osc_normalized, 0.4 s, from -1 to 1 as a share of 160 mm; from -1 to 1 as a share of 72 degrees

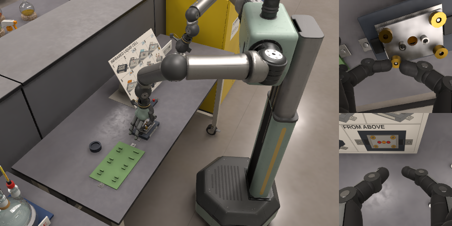R 452 -374 142, 42 -16 -89, -36 -93 0, 17, tips 0 -18 145, 23 103 129, 0 16 146, -23 102 130. L 562 131 52, 0 0 -100, -70 -71 1, 8, tips 0 14 129, 23 -79 145, 0 -12 131, -23 -78 145. Base. Camera 368 1210 1146, 5 -74 -67, -100 -7 0

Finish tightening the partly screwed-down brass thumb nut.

[0.000, 0.000, 0.000, 0.000, 0.000, 0.000, 0.73, 0.000, 0.000, 0.000, 0.000, 0.000, 0.000, 0.000, 0.000, 0.000, 0.000, 0.000, 0.000, 0.001, 0.001, 0.046, 0.004, -0.003, 0.058, 0.84, 0.000, 0.088, 0.056, 0.000, -0.006, 0.000, 0.000, -0.149, 0.101, 0.000, -0.006, 0.000, 0.000, 0.000, 0.000]
